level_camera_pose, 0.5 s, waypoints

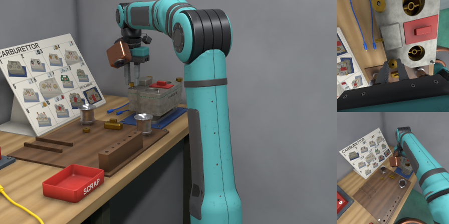R -123 408 1658, 0 100 0, 92 0 -39, 22. Camera 539, 0 30 95, 100 0 0
R469602664500600500592500461022

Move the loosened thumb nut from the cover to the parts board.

R463593660500600500592500461000
